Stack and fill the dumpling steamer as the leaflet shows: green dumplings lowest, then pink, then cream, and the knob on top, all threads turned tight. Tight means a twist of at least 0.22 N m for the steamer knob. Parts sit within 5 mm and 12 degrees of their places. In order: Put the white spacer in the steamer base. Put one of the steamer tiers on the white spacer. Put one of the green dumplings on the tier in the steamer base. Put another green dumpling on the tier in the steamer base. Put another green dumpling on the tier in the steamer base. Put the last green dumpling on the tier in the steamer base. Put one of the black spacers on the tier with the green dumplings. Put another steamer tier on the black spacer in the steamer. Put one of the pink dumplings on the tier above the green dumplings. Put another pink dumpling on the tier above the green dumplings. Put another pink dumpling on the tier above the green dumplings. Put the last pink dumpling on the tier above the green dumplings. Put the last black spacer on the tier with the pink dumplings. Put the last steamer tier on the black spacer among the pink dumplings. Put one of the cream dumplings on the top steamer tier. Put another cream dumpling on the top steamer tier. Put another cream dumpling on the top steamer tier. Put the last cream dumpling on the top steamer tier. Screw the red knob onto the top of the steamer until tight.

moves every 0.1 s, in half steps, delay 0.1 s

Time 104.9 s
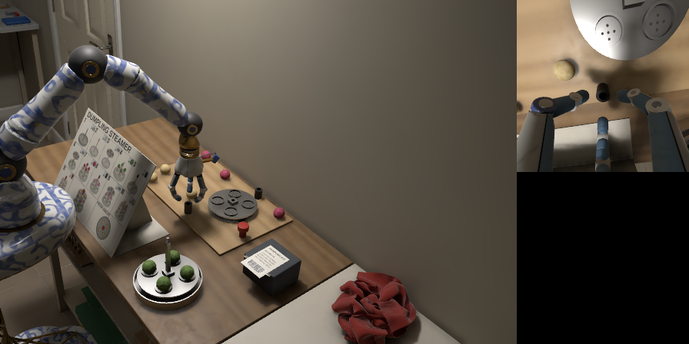C532 R462725574500600500500500400047t500468646i527516647m472516646e400614553

R500544500
R500534500
R500518500
hold
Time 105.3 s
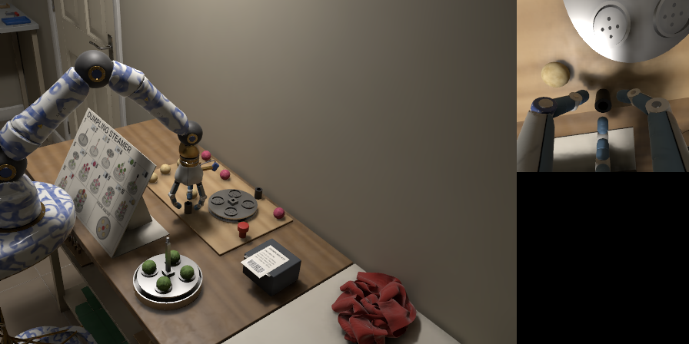C532 R462734574500600500500500400047t500468646i527516647m472516646e404618555

R500500500
hold
Rt500502500i497498499m502499500
Rt500504500i495497499m504498500
Ri496497500
Rt500504500i496498500m504498500
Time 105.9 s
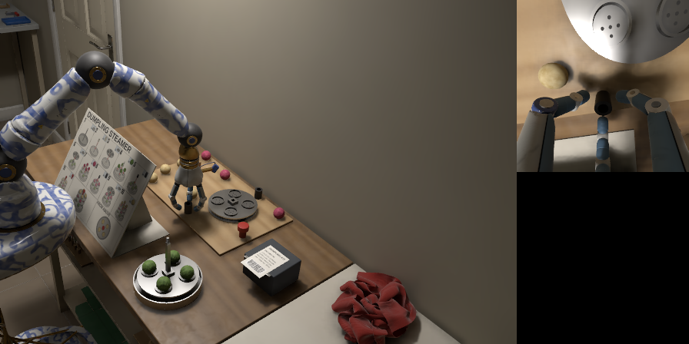C532 R462734574500600500500500400044t500470646i525515646m474515646e404618555

Rt500504500i497498500m504498500
Rt500504500i496498500
Rt500504500i496498500m504498500
Rt500504500i496498500m504498500
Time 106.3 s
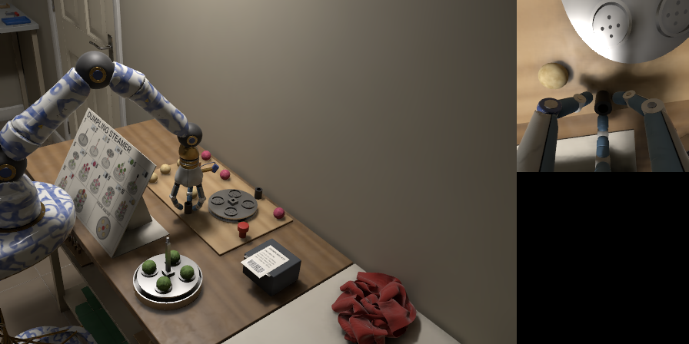C532 R462734574500600500500500400033t500476646i520512646m479513646e404618555

Rt500504500i496497500m504498500
Rt500504500i496497500m504498500
Rt500504500i496497500m504498500
Rt500504500i496498500m504498500
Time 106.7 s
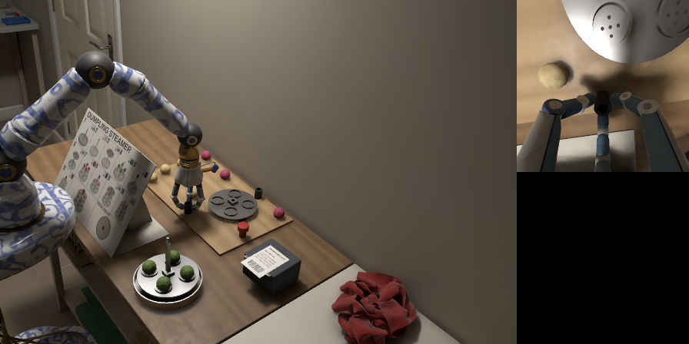C532 R462734574500600500500500400024t500480646i517510647m482511646e404618555

Rt500501500i498499499m502499499
Rt500504498i494497497m506496497
Rt500507496i490494494m510494494
Rt500508496i489494494
R500498498m510494495
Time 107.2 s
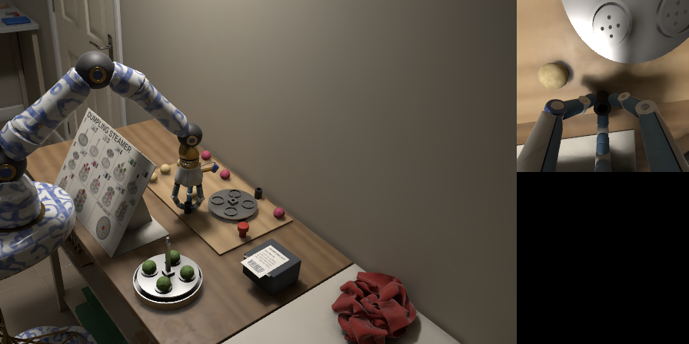C532 R462734574500600500500500400020t500482646i515508646m484509646e404618555

R503484490
R505466480
R511454455
R517450429
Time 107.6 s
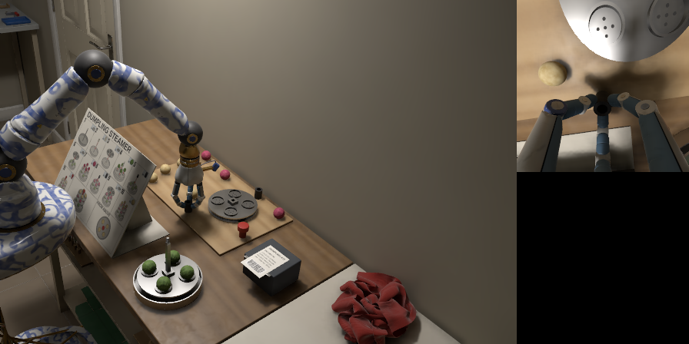C532 R463729571500600500500500400020t500482646i515508646m484509646e402615552

R522448415
R523448411
R523448411
R523448411
